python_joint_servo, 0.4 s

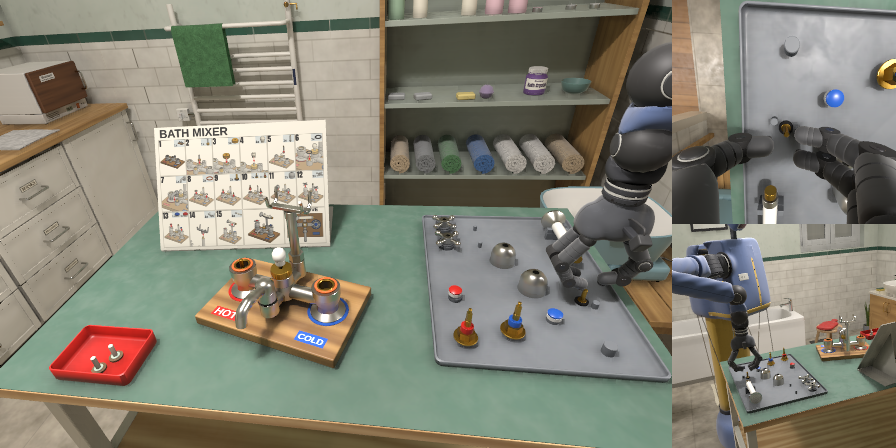R joints 112 72 -128 124 -72 -4 82, 551 -468 52, 1 0 -100, 53 85 1, 22, tips 0 -23 159, 15 21 160, -15 22 161. Torso joints 707. Base. Camera 227 148 552, 79 -31 -54, -40 -92 -6
arm.servo_j([1.956, 1.251, -2.237, 2.172, -1.252, -0.077, 1.429])
arm.gripper.move(0.022)
arm.move_thumb(0.000, -0.023, 0.159)
arm.move_index(0.015, 0.021, 0.160)
arm.move_middle(-0.015, 0.022, 0.161)
torso.move(0.707)
base.move(0.000, 0.000, 0.000)

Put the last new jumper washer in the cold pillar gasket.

arm.servo_j([1.954, 1.248, -2.236, 2.173, -1.251, -0.078, 1.433])
arm.move_index(0.015, 0.022, 0.160)
arm.move_middle(-0.015, 0.023, 0.160)
base.move(0.000, 0.000, 0.001)
